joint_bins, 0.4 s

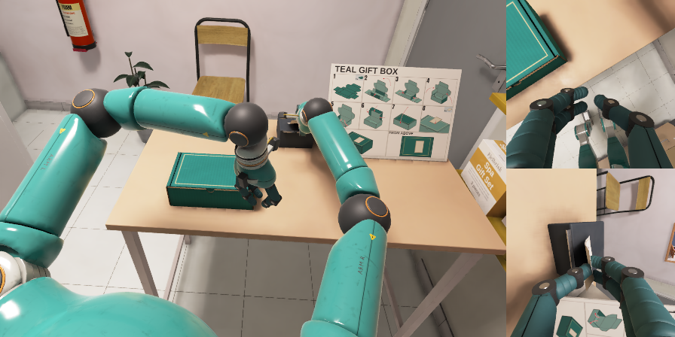R joints 118 37 -58 47 62 -51 20, 860 -76 125, 76 24 -61, 58 20 79, 0, tips 0 -6 143, 12 4 146, -12 5 146. L joints 141 40 -72 101 -81 92 -16, 459 -60 155, 24 -8 -97, -33 -94 0, 8, tips 0 13 146, 12 -12 146, -12 -12 146. Torso joints 308. Base. Camera -10 -175 667, 72 21 -66, 31 -95 4

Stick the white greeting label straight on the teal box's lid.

144 124 134 112 133 115 117 0 128 127 129 128 129 129 128 129 129 128 128 128 128 128 128 128 16 128 128 128 128 128 128 128 128 128 128 128 128 128
